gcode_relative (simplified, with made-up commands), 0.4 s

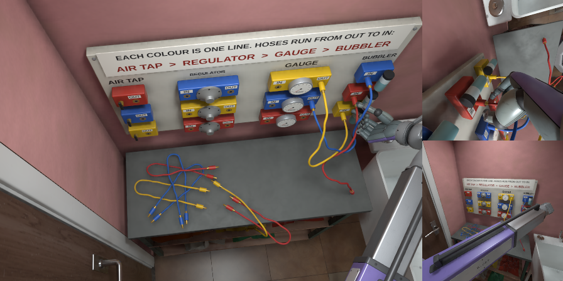R 717 -402 333, 84 54 0, 0 0 -100, 10, tips 15 27 122, 15 68 123, 7 36 86, -9 32 79, -18 32 71. Base. Camera 327 128 1277, 38 -9 -92, -24 -97 0

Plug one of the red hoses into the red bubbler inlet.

G91 G1 X-0.4 Y-0.3 Z2.0 A0.0 B0.0 C0.0 S10.7
M100 (ring) -0.3 -0.5 -1.1
